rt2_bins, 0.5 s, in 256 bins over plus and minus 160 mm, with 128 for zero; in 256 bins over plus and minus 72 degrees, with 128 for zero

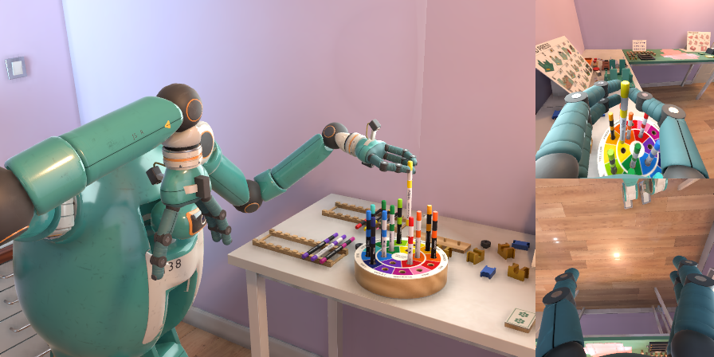R 303 -189 334, 0 0 -100, 18 98 -1, 126, tips 0 -75 146, 12 74 147, -12 74 147. L 477 497 277, 93 -33 -18, -34 -94 -2, 7, tips 0 13 145, 12 -12 147, -12 -12 146. Base. Camera 829 -924 764, -44 84 -33, 89 45 -5

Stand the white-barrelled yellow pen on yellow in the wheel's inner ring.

0 128 128 128 128 128 128 0 128 128 128 128 128 128 128 128 128 129 126 92 126 128 128 255 128 128 128 128 128 128 128 128 128 128 128 128
